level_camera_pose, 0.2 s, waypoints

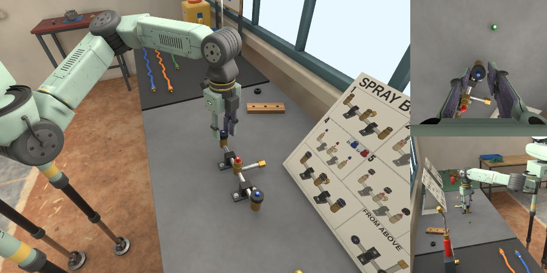R 21 423 476, 0 100 0, 80 0 60, 37. Base. Camera 1313, -5 68 73, 100 8 0
R505606369500600500580500560037 B500500500

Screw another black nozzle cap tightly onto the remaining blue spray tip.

R505606369500600500584500555000
